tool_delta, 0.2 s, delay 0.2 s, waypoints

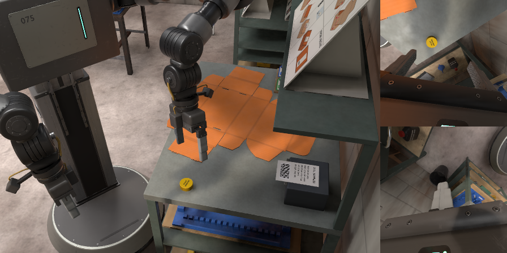R -316 768 547, 21 96 -17, -54 26 80, 0. L -29 748 735, 7 96 -26, 53 -26 -81, 110. Base. Camera 1725, -3 67 74, 100 4 0

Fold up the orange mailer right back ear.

R500501499500500500500 L500499499501500499500 B393500500
